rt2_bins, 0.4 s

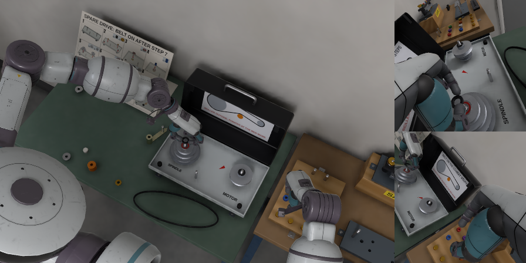R 522 -457 1126, 0 0 -100, 87 49 0, 20, tips 21 30 153, 22 86 154, 9 55 93. L 630 -29 922, -10 -3 -99, -26 97 0, 10, tips 24 -36 133, 26 -78 135, 9 -56 79. Base. Camera -144 -411 2537, 45 20 -87, 48 -88 5

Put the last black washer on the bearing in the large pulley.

0 128 128 128 128 128 128 211 128 128 128 128 128 128 128 128 128 126 127 111 128 128 128 255 128 128 128 128 128 128 128 128 128 128 128 128
